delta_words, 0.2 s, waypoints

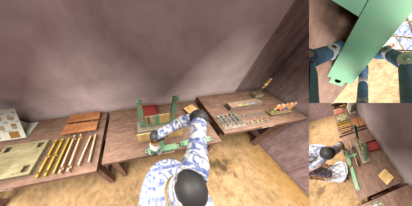R 4 923 374, 1 100 0, 18 -1 -98, 41, tips 0 -35 147, 17 17 144, -19 17 146. Base. Head -10 43. Camera 942, 0 68 73, 100 0 0

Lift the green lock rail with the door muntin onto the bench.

R down 4 away 1 tipaway 0 close 2t500499500i501500500m501501499 B500500500
